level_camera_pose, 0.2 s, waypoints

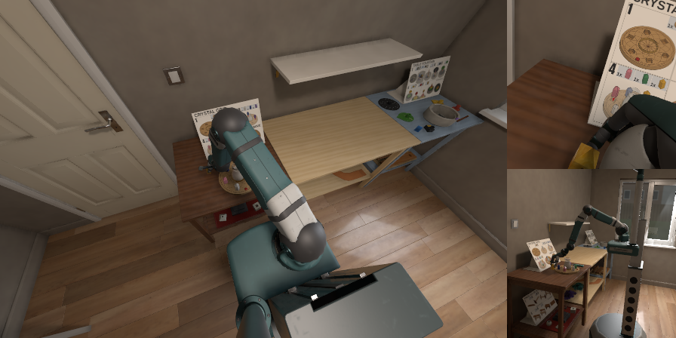R -261 819 554, -40 91 -6, -15 0 99, 8, tips 15 31 125, 15 65 125, 7 44 67. Base. Head -19 56. Camera 1661, 0 83 56, 100 0 0
R435705389460591494485500599008t500500500i500500500m500500500 B500500500 E500500

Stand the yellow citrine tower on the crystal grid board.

R443705399462592496490500599000t502506499i500495499
